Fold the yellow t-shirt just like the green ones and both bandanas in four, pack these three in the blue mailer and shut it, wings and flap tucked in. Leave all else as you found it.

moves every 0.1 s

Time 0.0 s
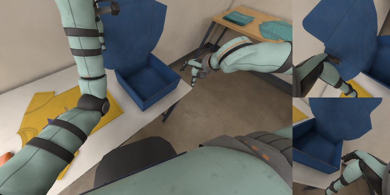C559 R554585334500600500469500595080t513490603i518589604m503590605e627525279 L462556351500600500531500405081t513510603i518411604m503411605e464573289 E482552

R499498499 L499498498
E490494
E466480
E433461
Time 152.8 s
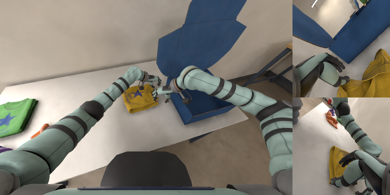C555 R522609326500600500404500527044t512511605i518568606m503568606e610574290 L520629370524597509410526466022t513478604i518444605m504443605e447590299 E500548

Re479550488
Re473548487
R498498499e466546487
R498498499e460543487
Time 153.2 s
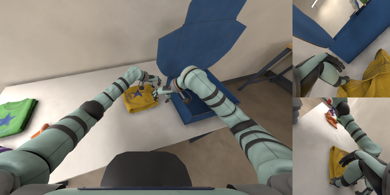C555 R523609327499600500404499527044t512511605i518568606m503568606e599596283 L520629370524597509410526466022t513478604i518444605m504443605e447591299 E500548

Re456539487
Re452533487
R498498498500501499500e456524489 L498498498
R499495495500502499500e476512494 L496498497
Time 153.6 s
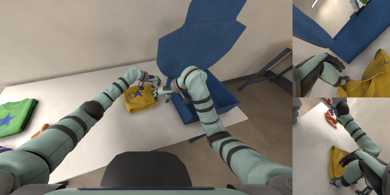C555 R523609326499600499404499528044t512511605i518568606m503568606e580610277 L520629370524597509410526466022t513478604i518444605m504443605e447591299 E500548

R499492492501503499500 L493499496500500501500
R501490489501505499500 L490499494
R502490487500507500500 L490498492500500501500
R502489486500508500500 L489498490499500501500
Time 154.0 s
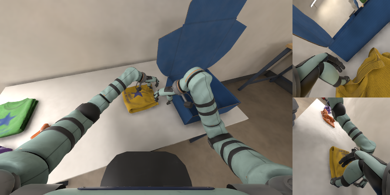C555 R524606322500600500407500537044t512511605i518568606m503568606e582611276 L515629367523597509409524465022t513478604i518444605m504443605e443593298 E500548

R503488486500509500500 L490498488499500501500
R503488487500509500500 L492498488500500502500
R502490488500509500500e507497500 L495499487
R503490488500509500500e506497501 L497499485499500501500
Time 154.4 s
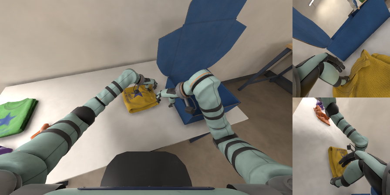C555 R525601316500600501414499550044t512511605i518568606m503568606e586609275 L512629362521597509409522465022t513478604i518444605m504443605e437595295 E500548

R503490489499509500500e508496502 L500499483
R502491490499510500500 L501499482
R502492490500510500500 L503499481500500501500
R502493491500509500500 L506498483
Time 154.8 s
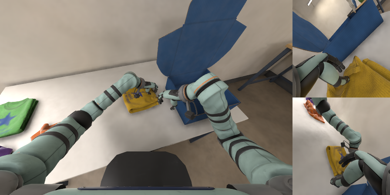C555 R527598313500600500421500561044t512511605i518568606m503568606e591607276 L513629355519598508409521465022t513478604i518444605m504443605e434599292 E500548

R501493492500508500500 L510497487
R501493494500507500500 L514497491500501499500
R501493495500507500500 L517497494500501498500
R501494495500507500500 L518497497
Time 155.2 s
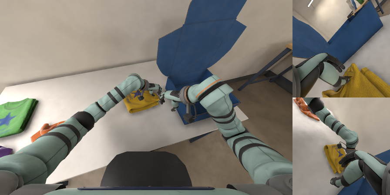C555 R527596310500600501430500571044t512511605i518568606m503568606e594603279 L520628351521597508409522465022t513478604i518444605m504443605e436600292 E500548

R501495494499507500500e494501503 L517497498500500499500
R501496494498506499500e465522494 L515497499
R500496498500505499500e448531488 L513497500501500499500
R498496500501503500500e466517492 L509497501
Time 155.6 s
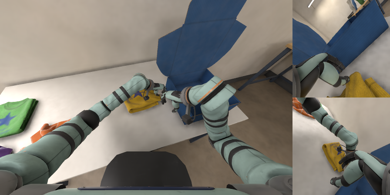C555 R528594309500600499436500577044t512511605i518568606m503568606e582610277 L527628351522597509409523466022t513478604i518444605m504443605e441599293 E500548

R498497500501502500500e490504499 L507498500e504495504
Re498500501
hold
hold
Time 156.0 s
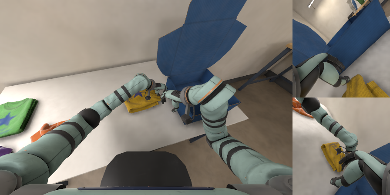C555 R528594309500600500437500578044t512511605i518568606m503568606e580611277 L528628351522597509409523465022t513478604i518444605m504443605e442598294 E500548

hold
hold
L499489499500499500500t500506500i500493500m500494500
L499479499499497501500t500507500m500493500
L497474498499495502500
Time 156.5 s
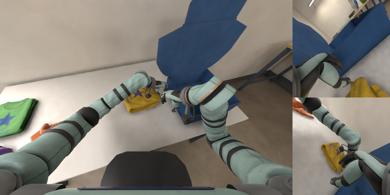C555 R528594309500600500437500578044t512511605i518568606m503568606e580611277 L528622351521597509410522462033t513483604i518438605m504438605e442596295 E500548

L494472498499494503500
L487471497498492503500
L480472496498490502500
L473475495498489502500
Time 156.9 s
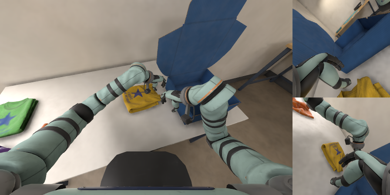C555 R528594309500600500437500578044t512511605i518568606m503568606e580611277 L521610350516598509415518450036t513485604i518437605m504436605e436593297 E500548

L466477494498489503500
L460478494498489502500
L457480493498489502500
L455482492498490503500
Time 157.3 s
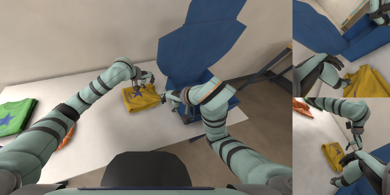C555 R528594309500600500437500578044t512511605i518568606m503568606e580611277 L503601348511599509425514436036t513485604i518437605m504436605e423590296 E500548

L453484491498490503500e468492491
L453485491497489503500e468492489
L455486490497488503500
L458488489497488502500
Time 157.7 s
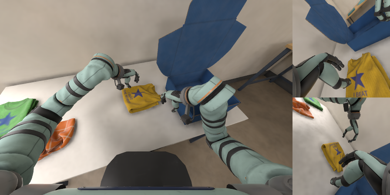C555 R528594309500600500437500578044t512511605i518568606m503568606e580611276 L485596344507599508435510425036t513485604i518437605m504436605e409586292 E500548

L461488488498487502500
L462488487498486502500
L462489486497486501500
L462489485497485501500e473486482
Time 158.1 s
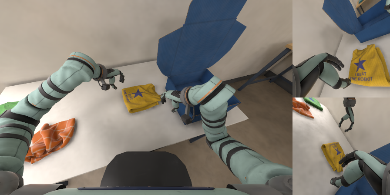C555 R528594309500600500437500578044t512511605i518568606m503568606e580611276 L466591338503600506454507411036t513485604i518437605m504436605e395580285 E500548

L462490484497485501500
L462491484497485501500
L461491483498485501500
L461492481498486501500
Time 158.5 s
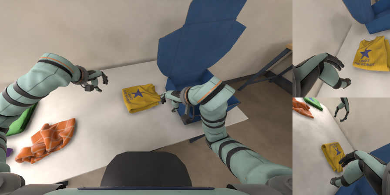C555 R528595309500600500437500578044t512511605i518568606m503568606e580611276 L449588331502600504476504403036t513485604i518437605m504436605e383572275 E500548

L462493480497486501500e478479471
L465494481497486501500e481480471
L469495483498488501500e483480471
L475496486498490501500e488483476
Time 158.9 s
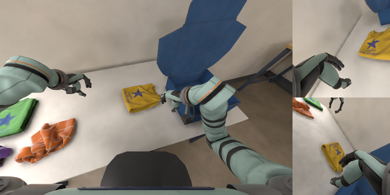C555 R528594309500600500437500578044t512511605i518568606m503568606e580611277 L436586324501600501493502400036t513485604i518437605m504436605e374563261 E500548

L482498489498493501500
L491498493499496501500
hold
hold
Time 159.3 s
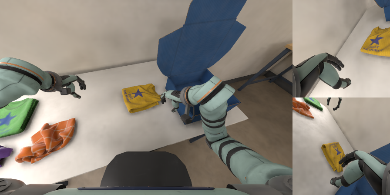C555 R528594309500600500437500578044t512511605i518568606m503568606e580611276 L431585322500600500500500400036t513485604i518437605m504436605e372559256 E500548

hold
hold
hold
L501499499
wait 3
B498505502
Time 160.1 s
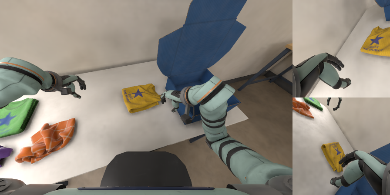C555 R528594309500600500437500578044t512511605i518568606m503568606e580611276 L431586322500600500500500400036t513485604i518437605m504436605e372559256 E500548

B495513506
B492522509
B489531513
B485539517
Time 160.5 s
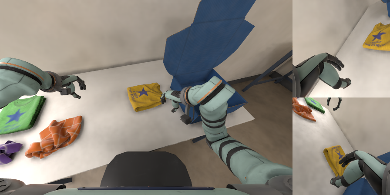C555 R527595309500600500437500578044t512511605i518568606m503568606e578611276 L430585321499600500500500400036t513485604i518437605m504436605e370559255 E500548

B482545520
B480551522
B478556524
B476560526
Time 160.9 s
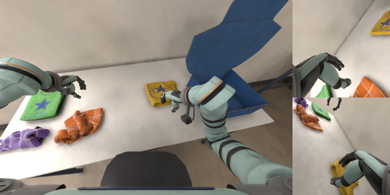C555 R528594309500600500437500578044t512511605i518568606m503568606e580611276 L431585321500600500500500400036t513485604i518437605m504436605e371559255 E500548

B476562527
B476562527
B476561526
B476560525
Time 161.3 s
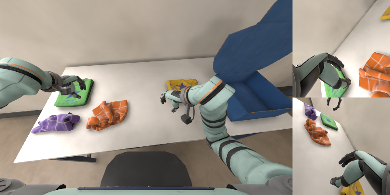C555 R528594309500600500437500578044t512511605i518568606m503568606e581611276 L431586321500600500500500400036t513485604i518437605m504436605e372559256 E500548

B478557524
B480551523
B482545520
B485539517
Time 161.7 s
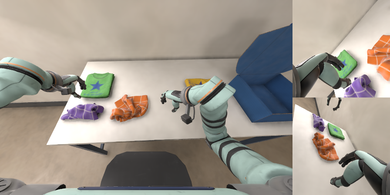C555 R528594310500600500437500578044t512511605i518568606m503568606e581611276 L431586322500600500500500400036t513485604i518437605m504436605e373559256 E500548

B488531513
B492522509
B495513506
hold
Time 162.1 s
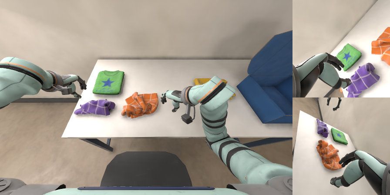C555 R529594310500600500437500578044t512511605i518568606m503568606e582612276 L432586322500600500500500400036t513485604i518437605m504436605e374559257 E500548

hold
hold
hold
hold
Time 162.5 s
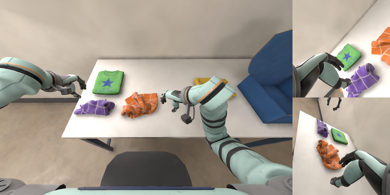C555 R528595309500600500437500578044t512511605i518568606m503568606e579611276 L431585322500600500500500400036t513485604i518437605m504436605e371559256 E500548

hold
hold
hold
R504499500 L506501502500503500500t500499500m500501500
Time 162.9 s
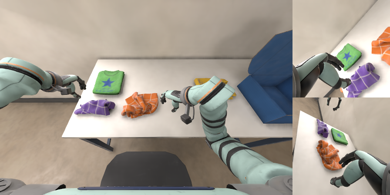C555 R528594309500600500437500578044t512511605i518568606m503568606e580611276 L431586322500600500500500400036t513485604i518437605m504436605e372559256 E500548

R506499501 L509504505500507500500t500495500i500504500m500505500
R507499502500501500500e507498499 L512507508500511500500
R508498502e510497500 L515509510501513500500i500504500m500504500
R510498503500501500500e508499498 L518511511501515500500t500497500m500501500
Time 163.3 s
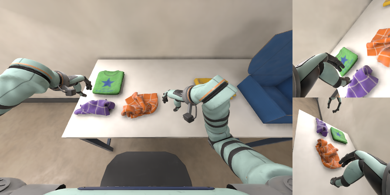C555 R530594311500600500438500578044t512511605i518568606m503568606e583611276 L436589325500600500485500401027t513480604i518441605m504441605e375567260 E500548

R512499504e507500497 L519512512500517500500t501486497i499508498m500504499
R512499504500502500500e507500497 L519512512500518500500t500499500i500501500m500501500
R512499504e507500497 L518512511501518500500t500491498i500506499m500504499
R511499504500501500500e507499497 L518512511501517500500t499506501i500497501m500499500
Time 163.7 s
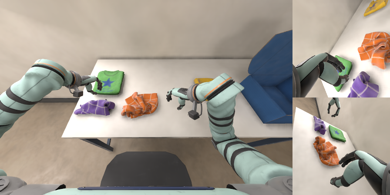C555 R535594313500600500439500580044t512511605i518568606m503568606e586610275 L443595331500600500459500409017t513474603i518445604m504444605e380577266 E500548

R511499504500502500500e507499497 L518513511500517500500i500497501m500498501
R512499504e507499497 L518512510500518499500
R512499504501501500500e507499497 L517512509501518499500t500503501
R511498505e507499498 L516512509501517500500
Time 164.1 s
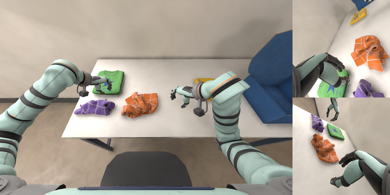C555 R540594315500600500441500581044t512511605i518568606m503568606e590610273 L451602336500600500436500424024t512479604i518442605m504442605e387584271 E500548

R511498505500501500500e506498498 L516512509500517500500
R511499505e506498497 L516512509501517500500
R511499504500501500500e507498497 L515513507501517499500
R511498504e507498498 L514512507501517499500
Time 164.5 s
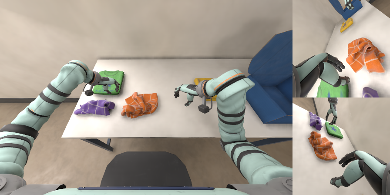C555 R545595318500600500442500582044t512511605i518568606m503568606e593609272 L458608340501600500418501443025t512479604i518442605m504442605e393588276 E500548

R511499505e506498498 L514512507501518499500
R512499506e506498498 L514513507501518499500
R511498505e506498498 L514513506501517499500
R511498505e506497498 L514512505500517499500
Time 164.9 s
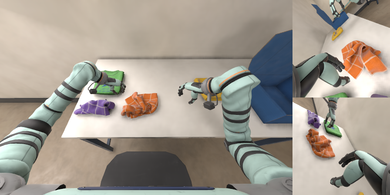C555 R549594320500600500442500582044t512511605i518568606m503568606e597607271 L463614343502600500406502465025t512479604i518442605m504442605e401592281 E500548

R511499505e506497498 L513511505500517500500
R510499505e506497498 L511511505501516500500
R509499505e506497499 L510510504501514499500
R507498504 L508507503501511499500
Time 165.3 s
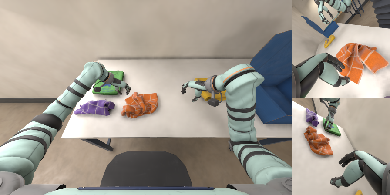C555 R553595323500600500442500582044t512511605i518568606m503568606e600606270 L469619346503600500401503489025t512479604i518442605m504442605e408592286 E500548

R505498502 L506505501501508500500
L503502500500504500500
hold
R500499499
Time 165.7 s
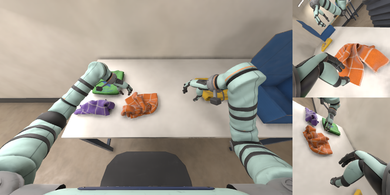C555 R555594324500600500442500582044t512511605i518568606m503568606e600606270 L471622347504600500400504500025t512479604i518442605m504442605e410592288 E500548

hold
hold
R500498499
L499499499
L498499500
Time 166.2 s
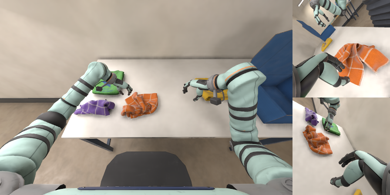C555 R555594324500600500442500582044t512511605i518568606m503568606e600606270 L471622347504600500400504499025t512479604i518442605m504442605e410592288 E500548

hold
L500498499
hold
hold
L500504499
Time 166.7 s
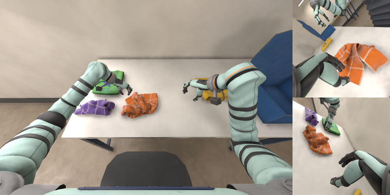C555 R555594324500600500442500582044t512511605i518568606m503568606e600606270 L470622347504600500400504499025t512479604i518442605m504442605e410592288 E500548

L501510499500501500500
L502516499
L502522499501502500500
L503524498
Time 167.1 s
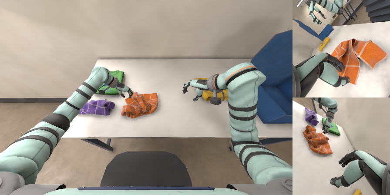C555 R555594324500600500442500582044t512511605i518568606m503568606e600606270 L471631347504600500400504502025t512479604i518442605m504442605e413595287 E500548

L502523498500501500500
L502518499500501499500
L501512499
L501505499
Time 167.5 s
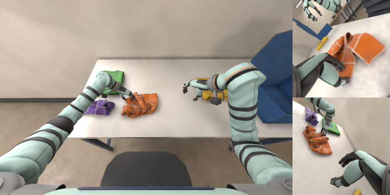C555 R555594324500600500442500582044t512511605i518568606m503568606e600606270 L472638347505600500400505503025t513479604i518442605m504442605e416599285 E500548

L500502499
L500502499
hold
Lt501497500i500503500m500503500
Lt500494500i500505500m500506500
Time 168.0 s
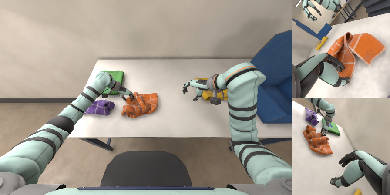C555 R555595324500600500442500582044t512511605i518568606m503568606e600606270 L472638347504600500400504503023t512479604i518444605m504443606e416599286 E500548

Li500505500
Li500505500m500506500
Lt500495500i500505500m500506500
Lt500495500i500505500m500506500
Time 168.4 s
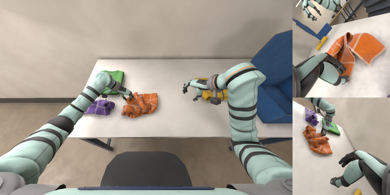C555 R555594324500600500442500582044t512511605i518568606m503568606e600606270 L472638348504600500400504503012t512475605i518450606m504451606e416599286 E500548

Lt500494500i500506500m500506500
Lt501494500i500506500m500506500
Lt501493500i500506500m500506500
Lt501493500i500506499m500506500
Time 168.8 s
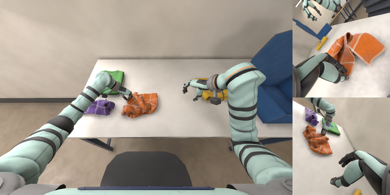C555 R555594324500600500442500582044t512511605i518568606m503568606e600606270 L472638348504600500400504503001t512471605i518456606m504458606e416599286 E500548

Lt500492499i500506498m500505499
Lt500491499
Lt500492499
Lt500491499
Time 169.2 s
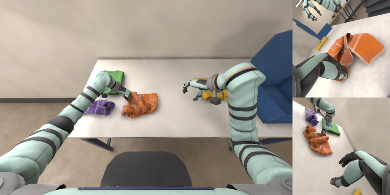C555 R555594324500600500442500582044t512511605i518568606m503568606e600606270 L472638348504600500400504503000t512467606i518459605m504461606e416599286 E500548

Lt502483493i499507497m500505497
Lt504470486i497517492m501510495
Lt506462477i496524486m502512492
Lt506465479m502511493
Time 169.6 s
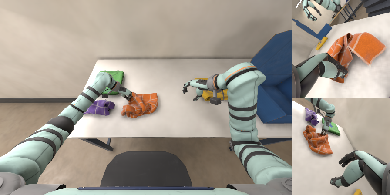C555 R555594324500600500442500582044t512511605i518568606m503568606e600606270 L472638347505600500400505503000t512458604i518461604m503464604e416599286 E500548

Lt506468480i496522487
hold
hold
hold
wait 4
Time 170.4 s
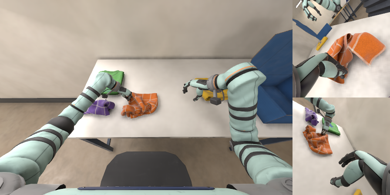C555 R555594324500600500442500582044t512511605i518568606m503568606e600606270 L472638347505600500400505503000t512457603i518461605m504466603e416599286 E500548

hold
Lm501505497
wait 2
L499495500
L498489501
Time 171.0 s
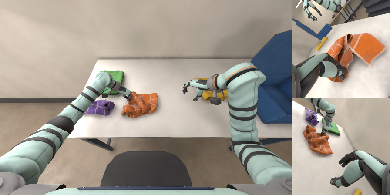C555 R555594324500600500442500582044t512511605i518568606m503568606e600606270 L472637347505600500400505503000t511456602i518461604m504468601e416599286 E500548

L499486502
L500486502t506472482
L499486502
L499487502
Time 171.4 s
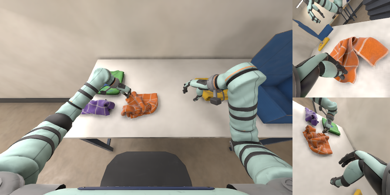C555 R555594324500600500442500582044t512511605i518568606m503568606e600606270 L472632349505600500400505503000t511455602i518461604m504468601e415596287 E500548

L500492500t502508502i500497501m499490504
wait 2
Lt502500500i499505498m499493504
Lt501496498i499507497m499494503
Lt501498498i500505498
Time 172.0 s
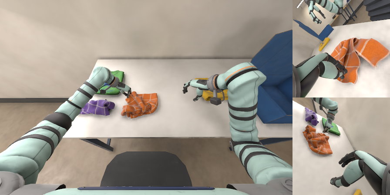C555 R555594324500600500442500582044t512511605i518568606m503568606e600606270 L472631349505600500400505503000t512457602i519459605m504467600e414595288 E500548

Lt500505501i500495502m499496501
Lt499522504i500478504m500502490
Lt497535504i498462501m500503475
Lt495550501i498461498m500500469
